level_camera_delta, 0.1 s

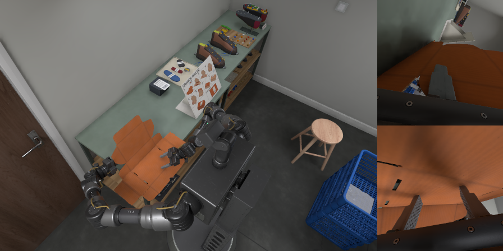R -86 1424 761, -77 63 -9, 17 7 -98, 68. L -325 1330 728, 64 19 74, -1 -96 26, 0. Base. Camera 1443, 5 80 60, 100 -6 0

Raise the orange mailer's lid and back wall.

R502511504494500490500 L531486478482503497501 B500500500
